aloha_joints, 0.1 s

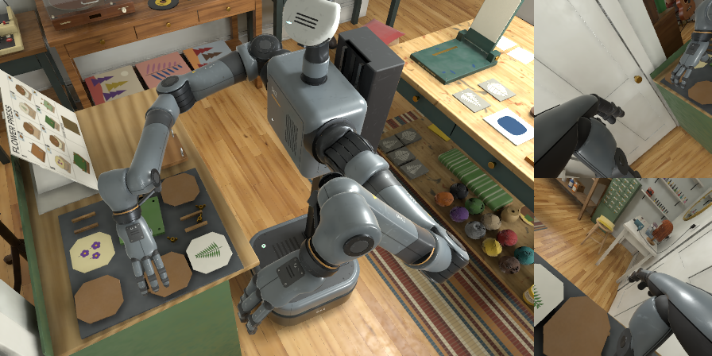R joints 79 18 -62 73 91 -61 -31, 581 178 123, 8 1 -100, -7 100 0, 96, tips 17 -37 106, 32 130 106, 6 131 107, -20 131 104. L joints -27 79 72 122 96 -98 17, 371 480 367, 0 0 -100, -100 0 0, 96, tips 17 13 122, 29 -106 123, 6 -107 125, -18 -107 121. Torso joints 647. Base. Camera 495 723 1046, -25 -57 -78, -92 40 0
[-0.468, 1.372, 1.251, 2.128, 1.672, -1.710, 0.301, 1.00, 0.017, 0.013, 0.122, 0.029, -0.106, 0.123, 0.006, -0.107, 0.125, -0.018, -0.107, 0.121, 1.380, 0.312, -1.089, 1.275, 1.592, -1.073, -0.533, 1.00, 0.017, -0.037, 0.106, 0.032, 0.130, 0.106, 0.006, 0.131, 0.107, -0.020, 0.131, 0.104, 0.647, 0.000, 0.000, 0.000]

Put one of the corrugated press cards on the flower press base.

[-0.470, 1.367, 1.249, 2.132, 1.670, -1.708, 0.300, 1.00, 0.017, 0.013, 0.122, 0.029, -0.106, 0.123, 0.006, -0.107, 0.125, -0.018, -0.107, 0.121, 1.381, 0.313, -1.092, 1.263, 1.625, -1.070, -0.545, 1.00, 0.017, -0.037, 0.106, 0.032, 0.130, 0.107, 0.006, 0.131, 0.107, -0.021, 0.131, 0.103, 0.649, 0.000, 0.000, 0.000]
